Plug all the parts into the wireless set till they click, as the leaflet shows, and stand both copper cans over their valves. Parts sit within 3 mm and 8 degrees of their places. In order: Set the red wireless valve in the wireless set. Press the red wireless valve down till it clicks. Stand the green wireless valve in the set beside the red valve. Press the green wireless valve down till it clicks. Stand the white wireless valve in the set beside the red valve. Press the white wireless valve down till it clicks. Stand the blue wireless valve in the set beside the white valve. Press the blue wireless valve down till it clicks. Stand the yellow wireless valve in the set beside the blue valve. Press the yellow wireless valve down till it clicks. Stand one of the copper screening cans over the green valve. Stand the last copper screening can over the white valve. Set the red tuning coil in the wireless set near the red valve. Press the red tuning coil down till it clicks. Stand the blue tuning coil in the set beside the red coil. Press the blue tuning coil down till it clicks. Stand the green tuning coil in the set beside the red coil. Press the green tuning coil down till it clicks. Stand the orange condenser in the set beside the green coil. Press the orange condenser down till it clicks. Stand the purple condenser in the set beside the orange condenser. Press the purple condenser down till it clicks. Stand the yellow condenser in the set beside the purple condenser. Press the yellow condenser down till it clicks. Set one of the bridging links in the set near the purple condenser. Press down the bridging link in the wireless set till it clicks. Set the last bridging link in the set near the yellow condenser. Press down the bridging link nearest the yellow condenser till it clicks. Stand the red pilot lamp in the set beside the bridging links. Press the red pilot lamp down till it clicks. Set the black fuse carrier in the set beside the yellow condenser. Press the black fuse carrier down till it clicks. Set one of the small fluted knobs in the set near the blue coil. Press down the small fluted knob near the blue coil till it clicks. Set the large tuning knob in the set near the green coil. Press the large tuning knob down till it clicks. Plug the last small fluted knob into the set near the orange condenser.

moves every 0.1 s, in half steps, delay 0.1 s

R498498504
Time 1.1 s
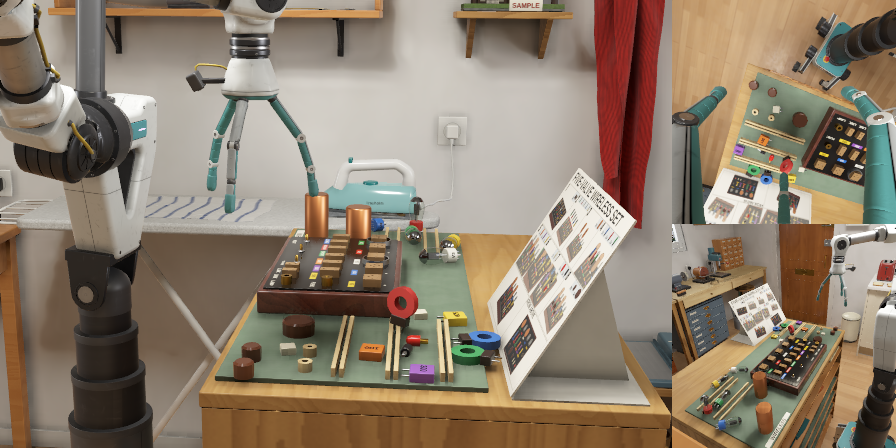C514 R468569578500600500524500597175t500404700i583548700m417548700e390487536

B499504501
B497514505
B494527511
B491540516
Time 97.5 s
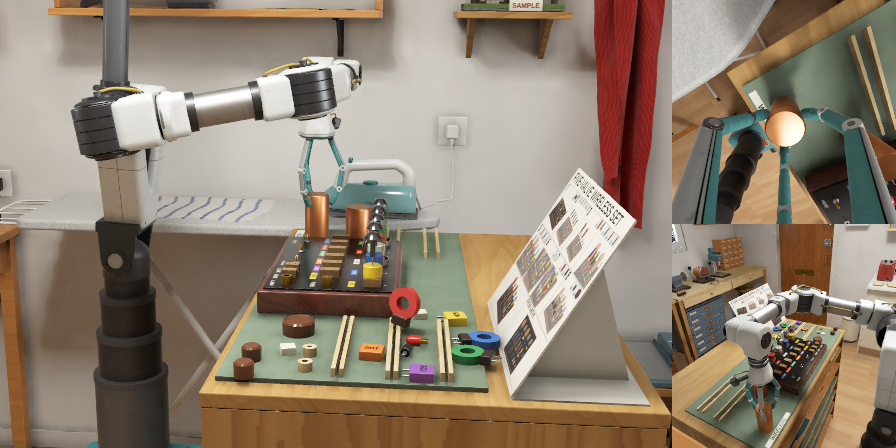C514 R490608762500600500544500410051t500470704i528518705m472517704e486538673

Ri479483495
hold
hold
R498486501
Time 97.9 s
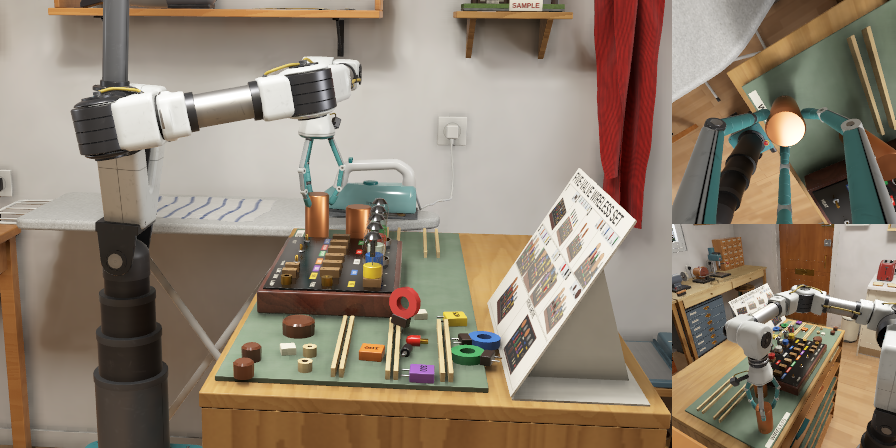C514 R490608762500600500544500410051t500470705i529518705m472518705e486538673

R498462501499502498500
R498422501499504498500
R497384502500508500500
R497356502498510501500
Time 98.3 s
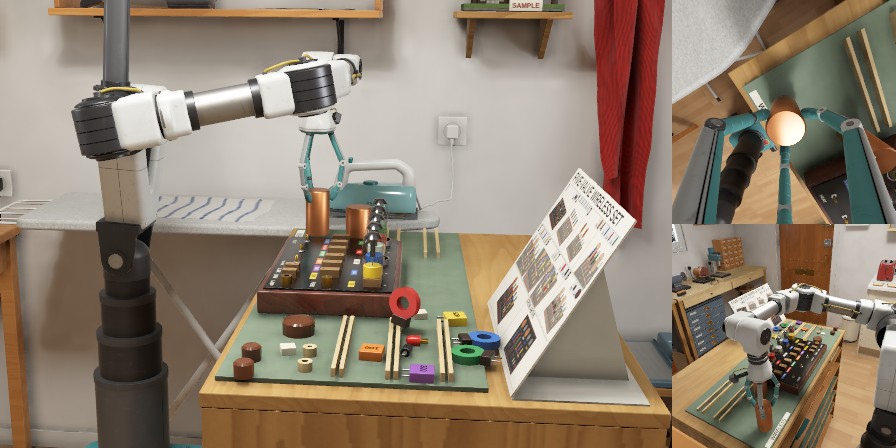C514 R491603762501600500543500410051t500470705i529518705m472518705e486535673

R498338501498512501500
R500332497500514500500e467406512
R503334488500514500500e459396498
R517350466500514500500e456394480
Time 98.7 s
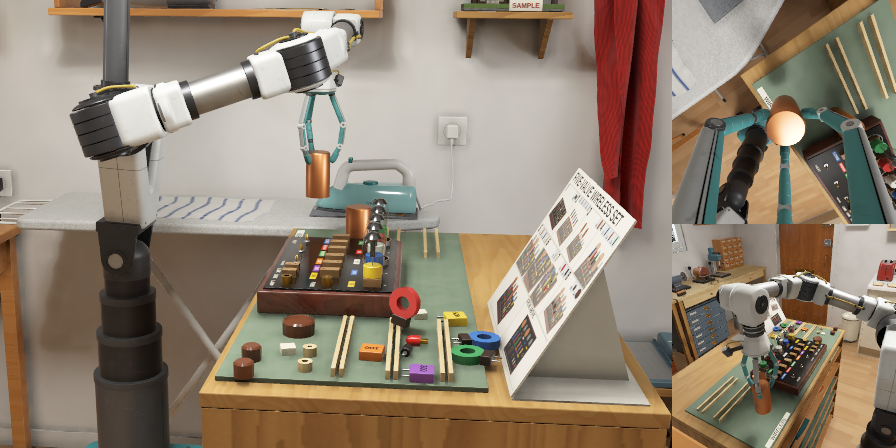C514 R491579762500600500538500407051t500470705i529518705m472518705e482522675

R531368441500514500500e459406460
R549396408500516500500e472432434
R563420383500518500500e478450412
R574448363500518500500e482464397
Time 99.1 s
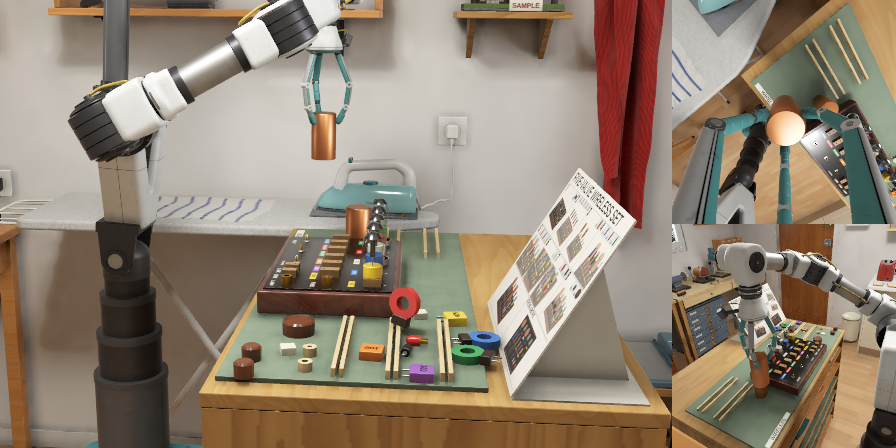C514 R495557754500600500530500405051t500470705i529518705m472518705e475507670

R580468354500518500500
R580484351500518500500
R582494350497516500500
R580502354497516500500
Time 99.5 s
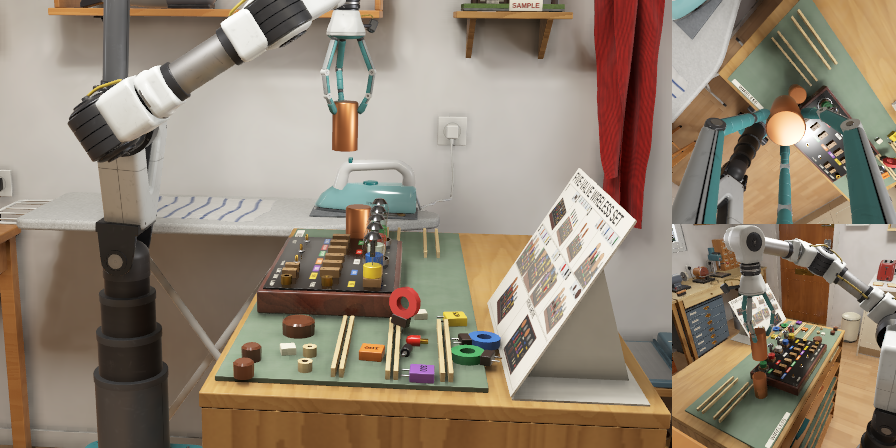C514 R508550731500600500520500402051t500470705i529518705m472518705e473503652

R575508365497514500500
R563516386499512498500
R549526411499508498500
R529550445499508498500
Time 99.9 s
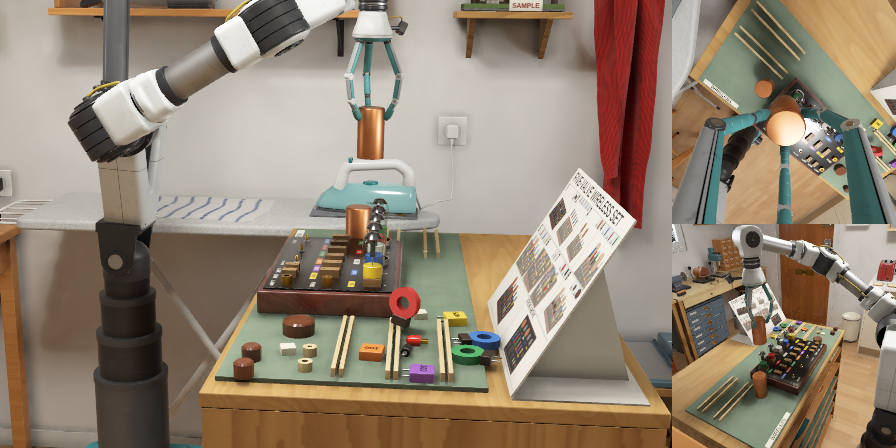C514 R520552708500600500512500401051t500470705i529518705m472518705e472506638

R514572475
R504578495498504501500e508534474
R498570501
R497546502500502500500
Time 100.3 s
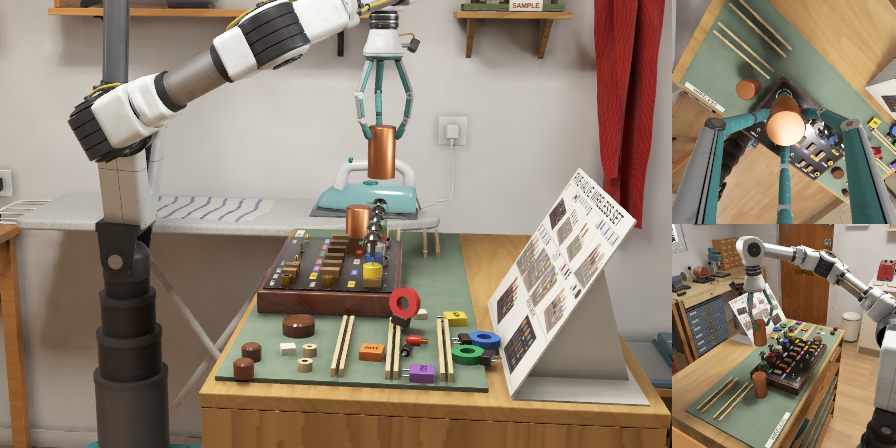C514 R524562700500600500509500400051t500470705i529518705m472518705e473511631

hold
hold
hold
hold
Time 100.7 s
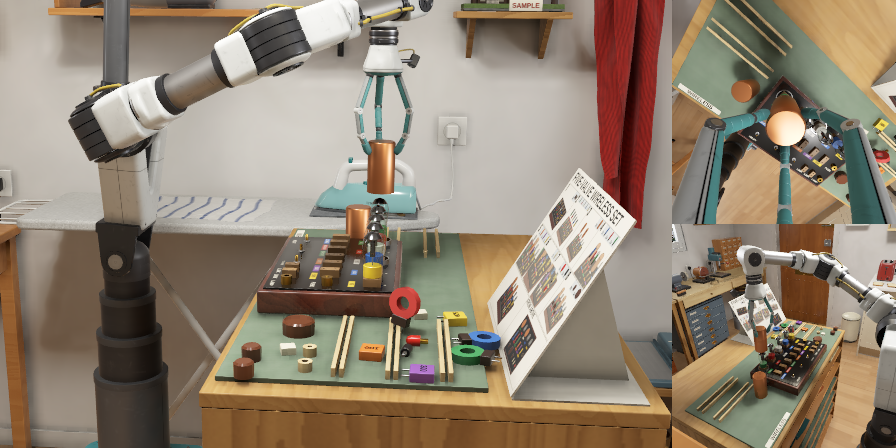C514 R524568700500600500508500400051t500470705i529518705m472518705e474513630

hold
R497498502
R494498502500500497500
R494504502
R496514501
R498528501
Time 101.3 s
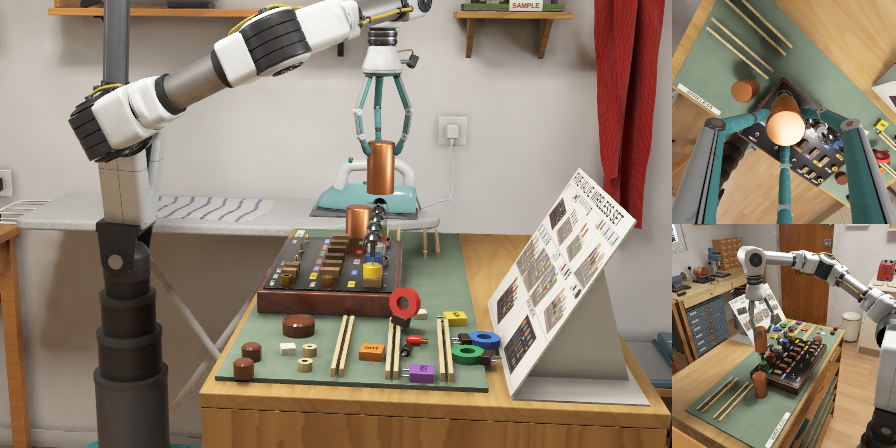C514 R524568700501600500508500400051t500470705i529518705m472518705e473513629

R498540501
R498550501
R497558502
R498562504
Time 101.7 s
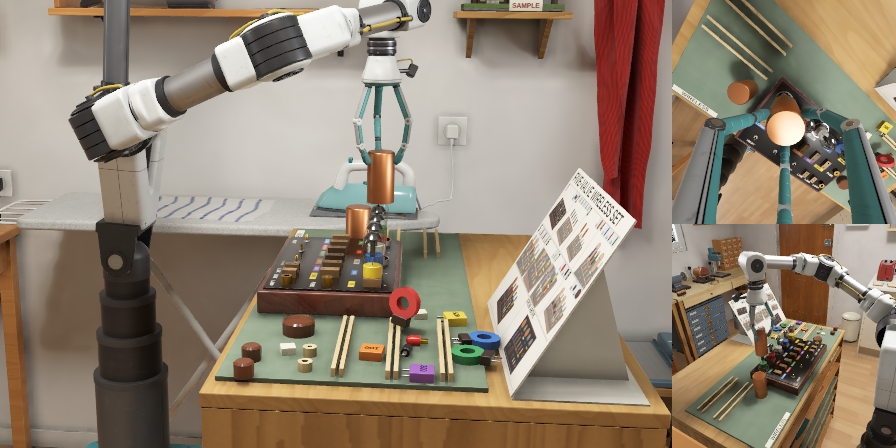C514 R524574700501600500508500400051t500470705i529518705m472518705e474516627

R498562504
R498560504
R497554502
R497544502
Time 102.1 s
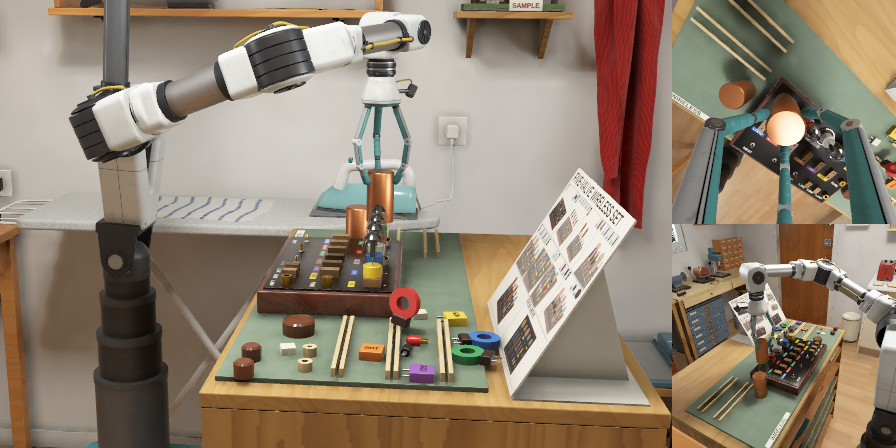C514 R524584700501600500508500400051t500470705i529518705m472518705e476521626

R497532502
R497518502
hold
hold
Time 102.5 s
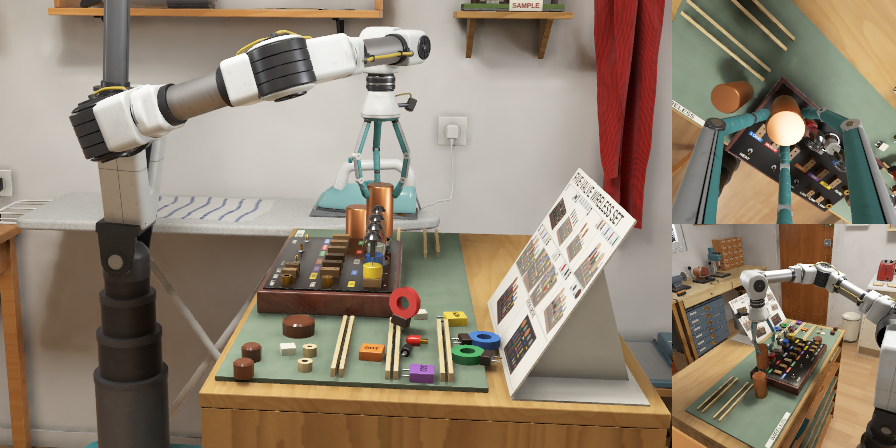C514 R524591700501600500508500400051t500470705i529518705m472518705e476524625

hold
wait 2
R497500502
R497502502
R497506502
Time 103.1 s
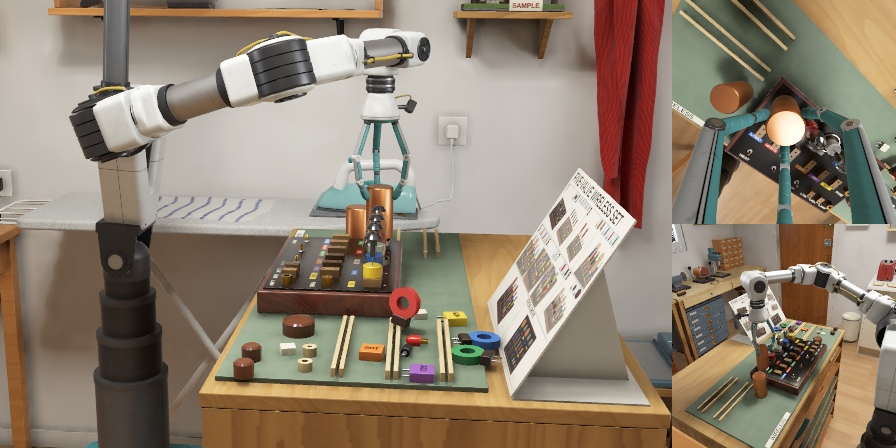C514 R524591700501600500508500400051t500470705i529518705m472518705e476524625

R498506504
R498506504
R498506504
R498506501
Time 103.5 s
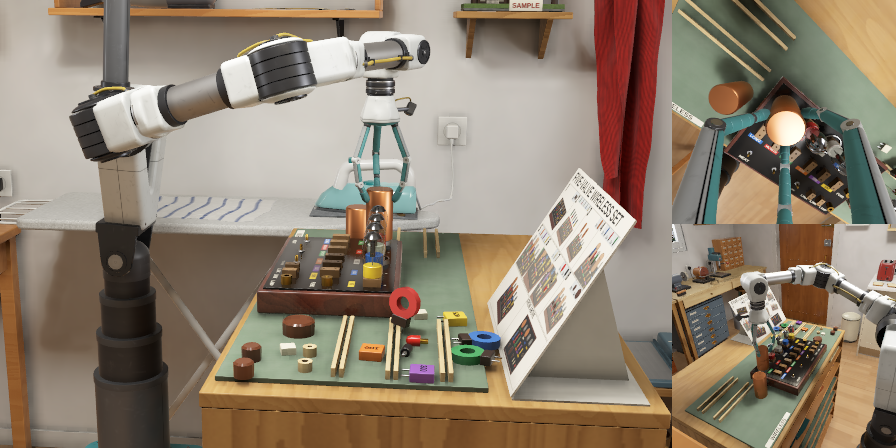C514 R524593700501600500508500400051t500470705i529518705m472518705e477525625

R498506501
R498506501
R498498501
hold
hold
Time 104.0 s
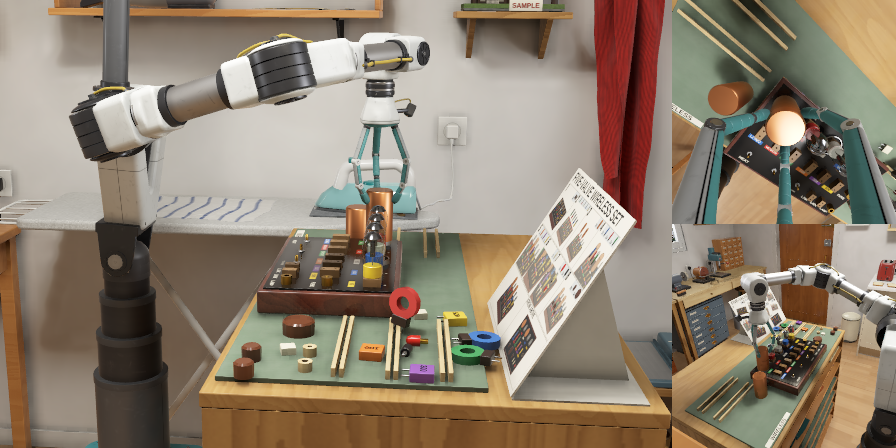C514 R524593700501600500508500400051t500470705i529518705m473518705e477525625

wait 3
R498496501
R498492501
R497490502
R497488502
hold
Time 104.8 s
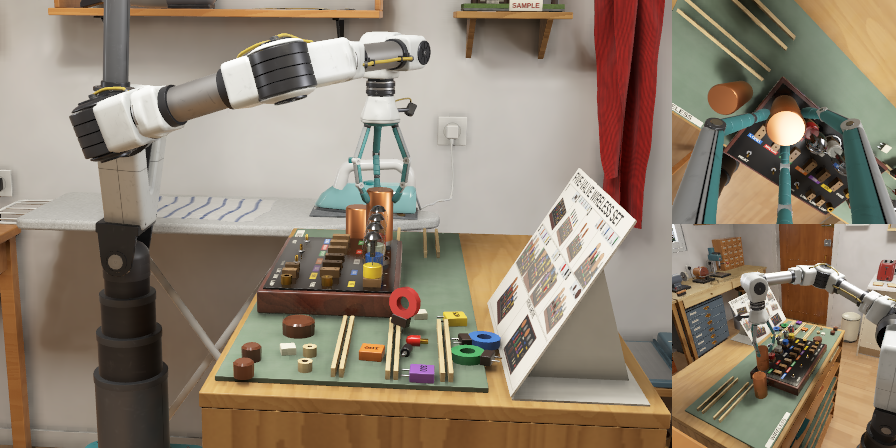C514 R524593700501600500508500400051t500470705i529518705m473518705e477525625

hold
hold
hold
R500500503
R501502504497500500500
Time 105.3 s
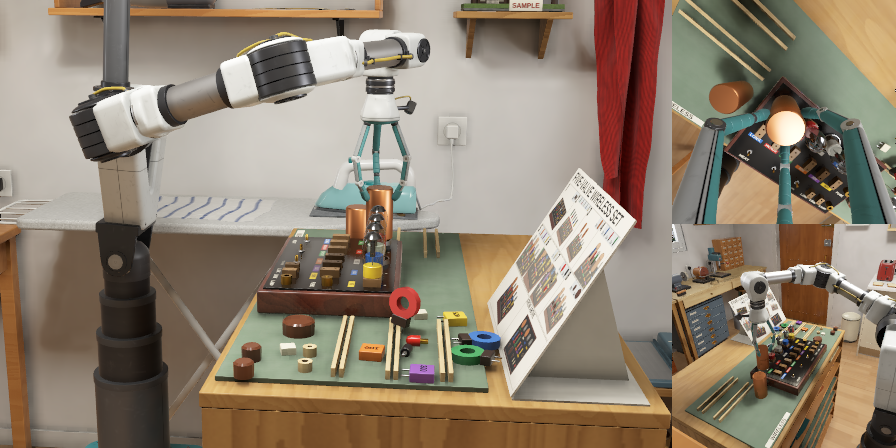C514 R524592700501600500508500400051t500470705i529518705m473518705e477525625

R501504504
R500506503
R497506502
R497506502
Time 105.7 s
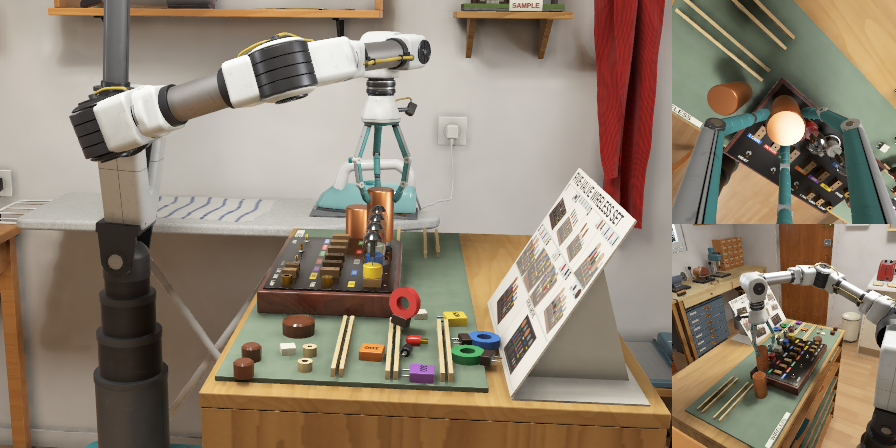C514 R524593700501600499508499400051t500470705i529518705m473518705e477525625

R497506502
R498506504
R500506503
R498504501
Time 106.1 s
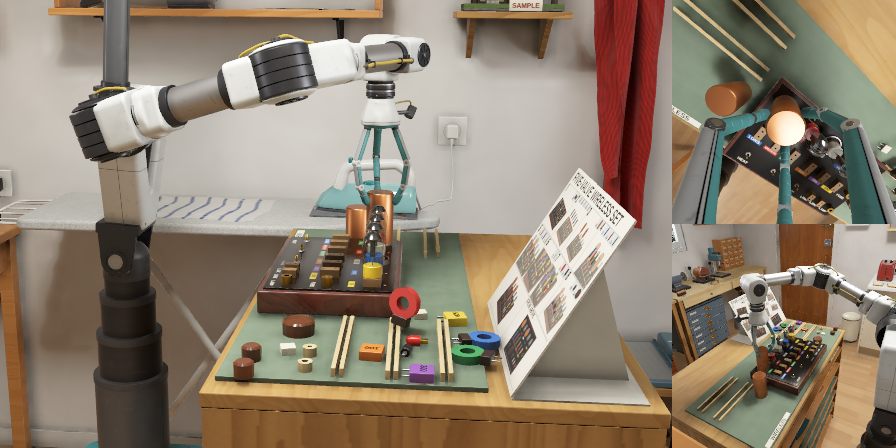C514 R524594700501600499508499400051t500470705i529518705m473518705e477525625

R498506501
R497506502
R497506502
R497506502
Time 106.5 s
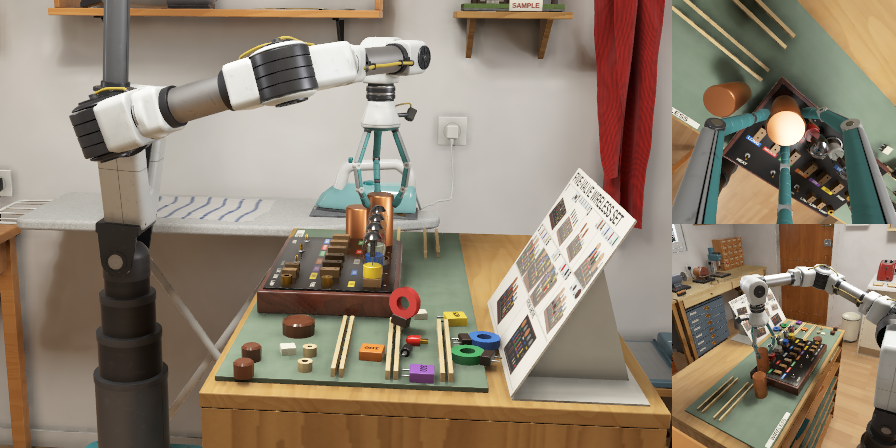C514 R524595700501600499508499400051t500470705i529518705m473518705e477526625

hold
R500498503
hold
hold
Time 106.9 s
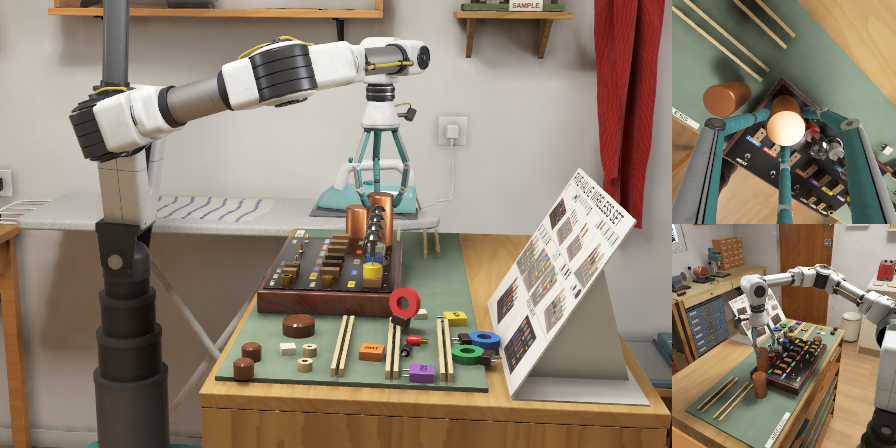C514 R524595700501600499508499400051t500470705i529518705m473518705e477526625

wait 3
Rt500479498i503502500m493504500
Rt500480498i505503500m489506500
Rt500480498i507505500m486509500
R497498502t500483498i504503500m494504500
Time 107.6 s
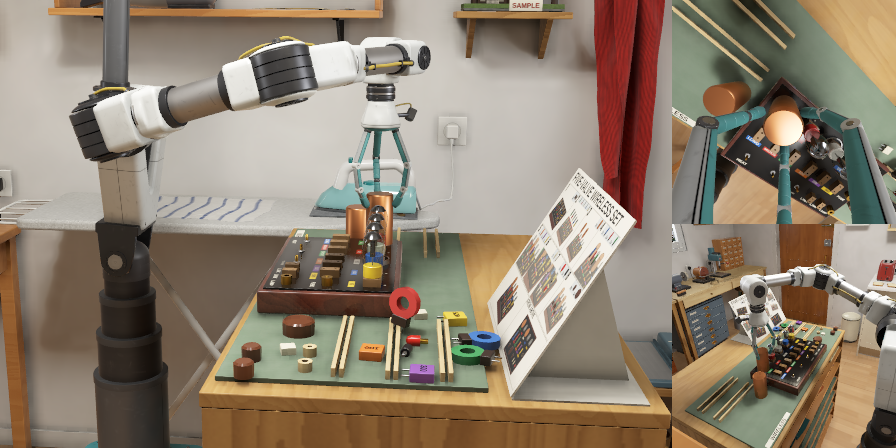C514 R524595700501600499508499400065t500456703i530518705m468520705e477526625

Rt500499499i501500498m502498498
Rt500508498i499499496m505496496
Rt500514499i500499496
Rt500510499i501500497m501499497
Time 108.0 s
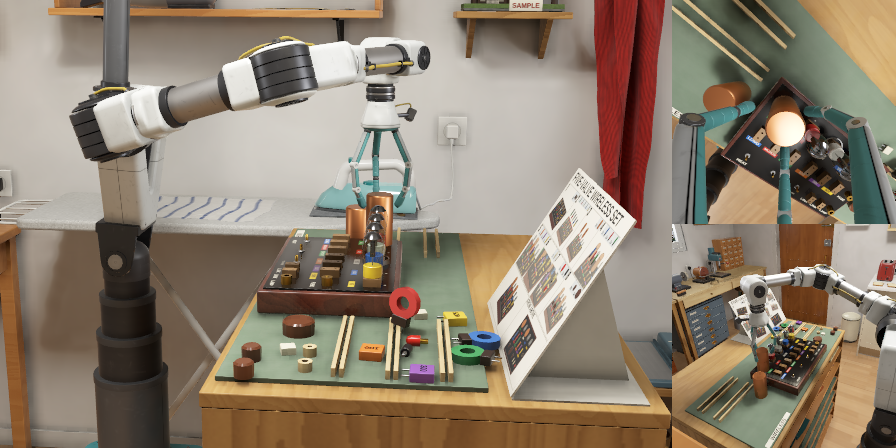C514 R524595700501600499508499400074t500449701i534520703m465521703e477526625

Rt500505499
Ri501500499
Rt500501499
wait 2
R497480502500498500500
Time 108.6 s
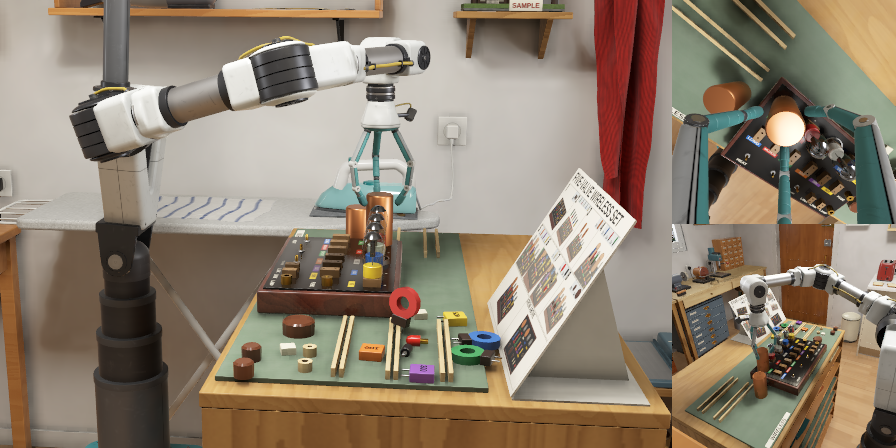C514 R524595700501600499508499400067t500460699i535520700m466520700e477526625

R498464504500496500500
R494452512500492500500
R489454525500486500500
R479468552500478500500
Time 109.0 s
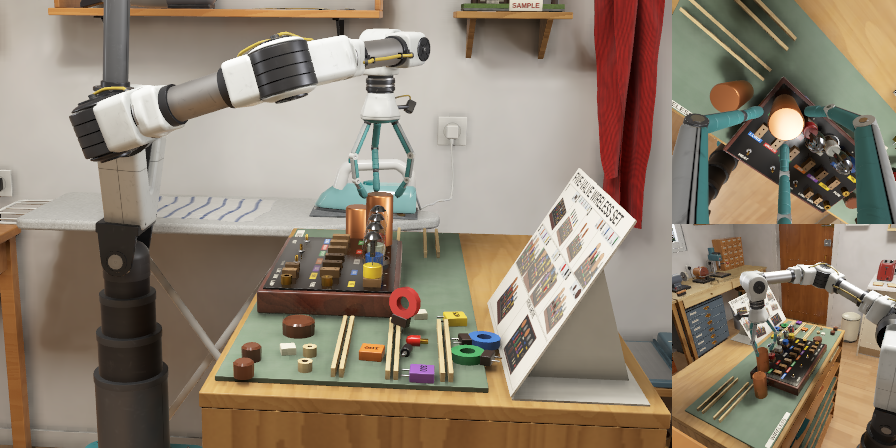C514 R524590701501600499510499401067t500460699i535520700m466520700e477524626

R467484578501470502500
R458502602501462502500
R453516613501456502500
R458528602501462502500
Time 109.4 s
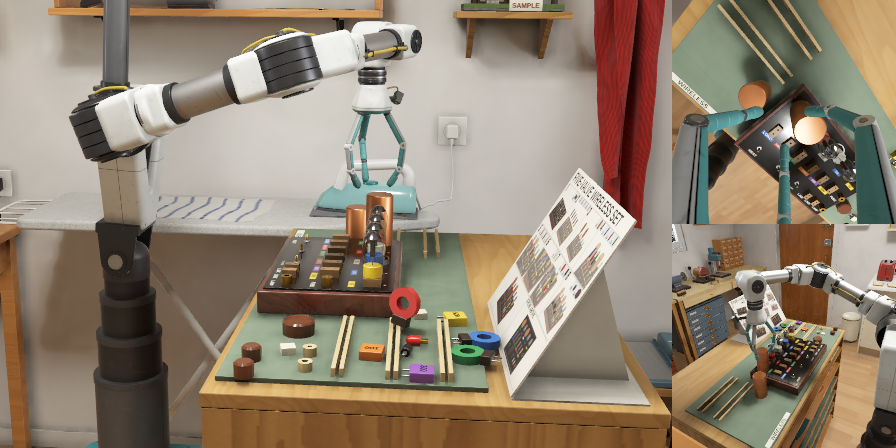C514 R519588713501600500527499404067t500460699i535520700m466520700e479523633

R467536581501470502500
R480542547501482502500
R489544523502488499500
R494534509
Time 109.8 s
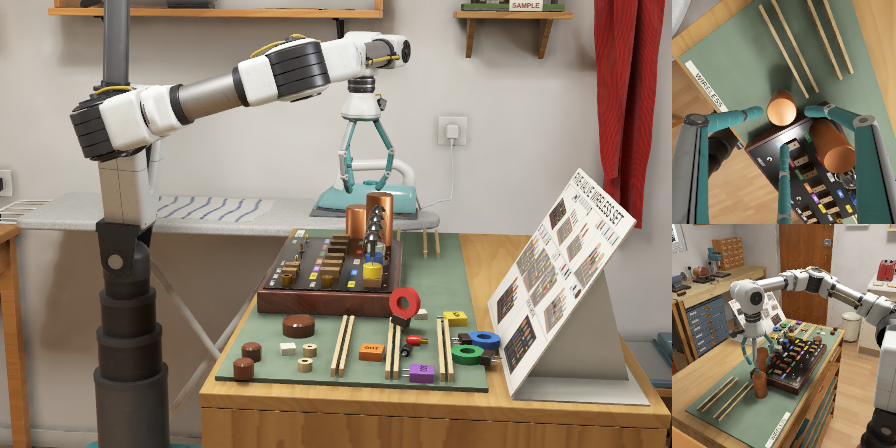C514 R514594725500600500542500409067t500460699i535520700m466520700e482526642

hold
R497504502500500500500
hold
hold
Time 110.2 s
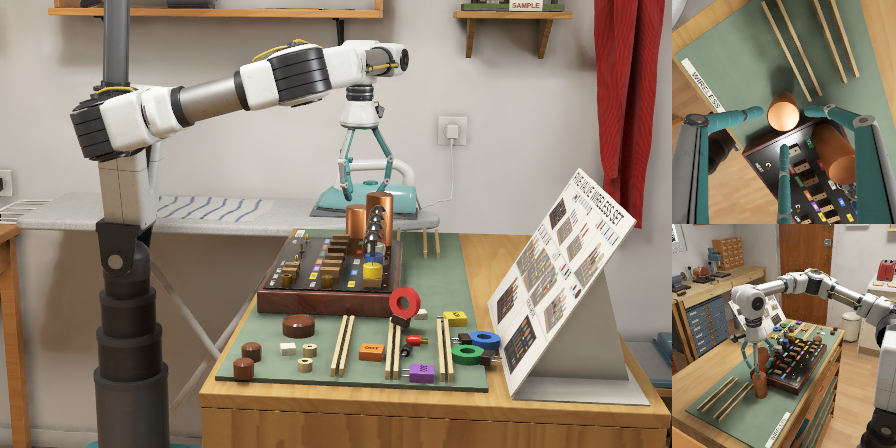C514 R514598725500600500544500410067t500460699i535520700m466520700e483528642

R498506504
R499514506
R499526506e502506503
R499534506e504510505
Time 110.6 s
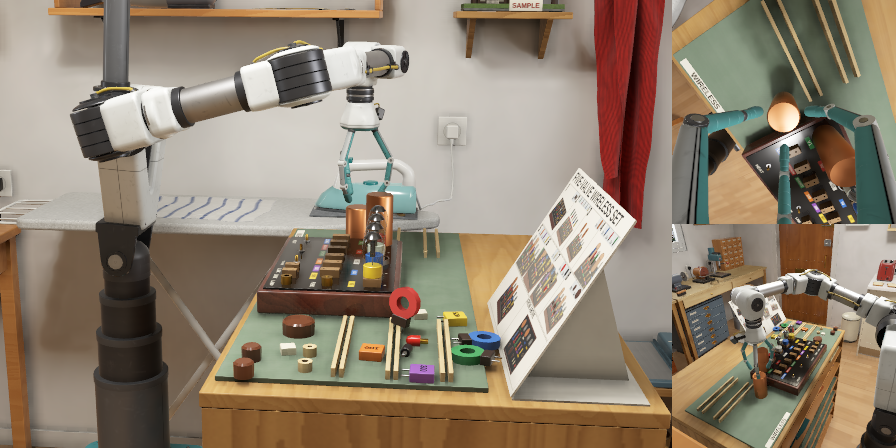C514 R514599726500600500544500410067t500460699i535520700m466520700e483529642

R498542504e505518504
R498544504
R498538504
R497528502
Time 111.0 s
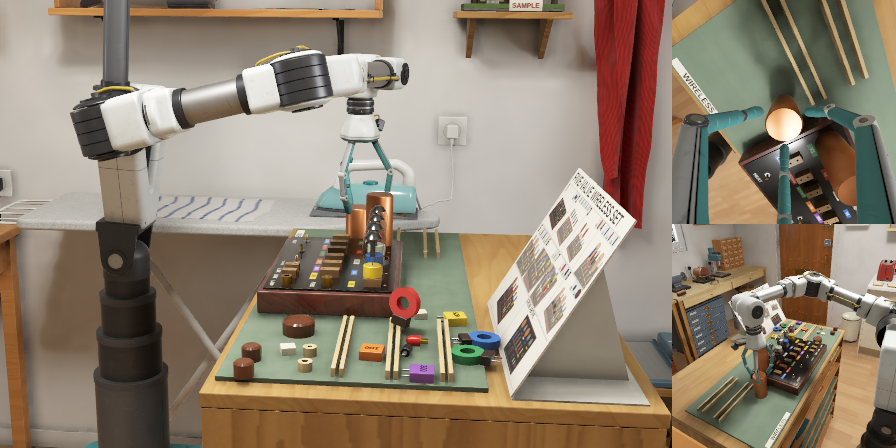C514 R514606726500600500544500410067t500460699i535520700m466520700e484531643

R498516501
hold
R498502501
hold
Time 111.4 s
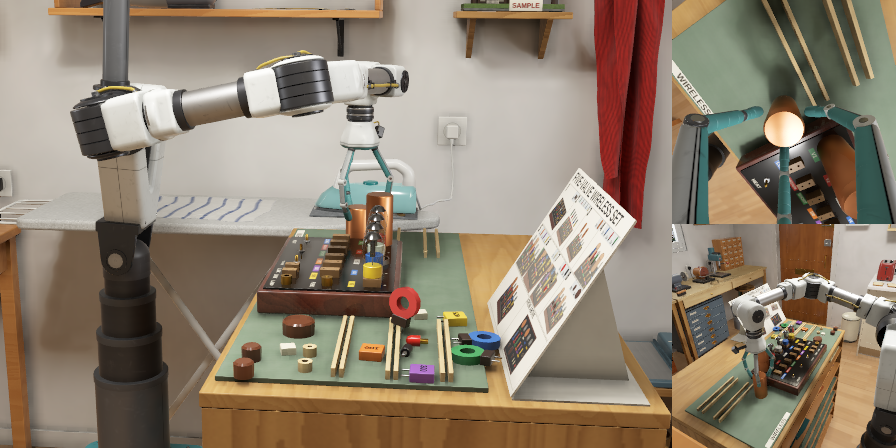C514 R514609726500600500544500410067t500460699i535520700m466520700e484533642

hold
hold
Rt500518501i480489500m519488500
Rt500516502i483490501m517489501
Rt500517502i483490501m517489501
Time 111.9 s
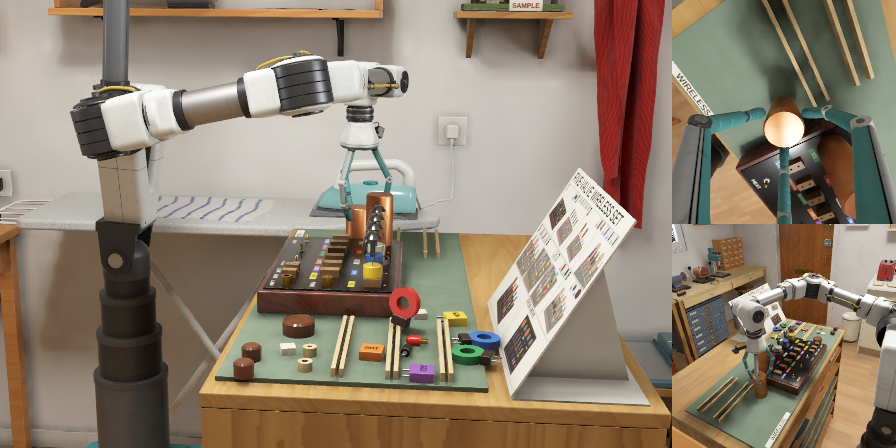C514 R514609726500600500544500410053t500467700i528517701m472517701e484533642

R500500503498500501500t500518500i481488499m520488499
Rt500522499i479487498m521487497
hold
R498504501i479486495m521486495
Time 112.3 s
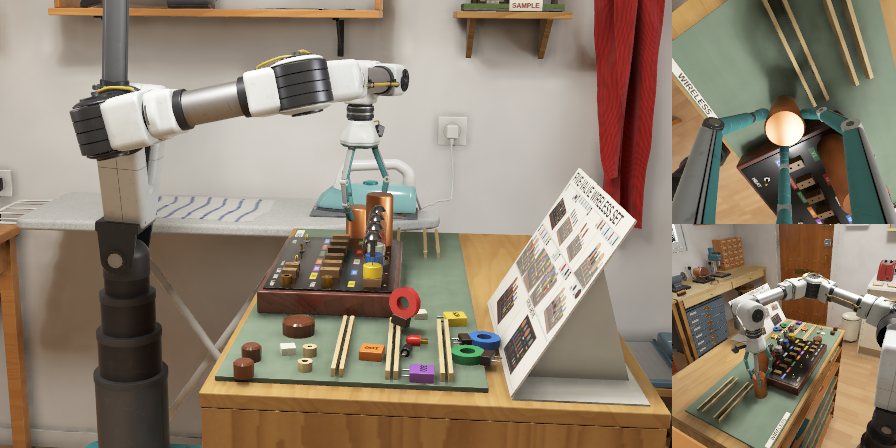C514 R514608726500600500544500410051t500469705i528518705m472517705e484532643

Ri479484495m522485495
Rt500518496
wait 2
R500486503
R500464503
R500426503500504500500
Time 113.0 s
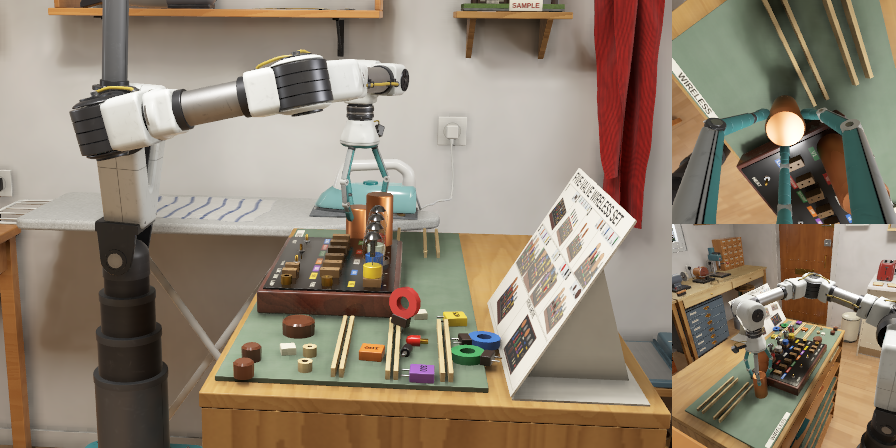C514 R514608726500600500544500410051t500470705i528518705m472518705e484532643

R497390502500506500500
R497362502500510500500
R497344502499512498500
R497336500499514498500
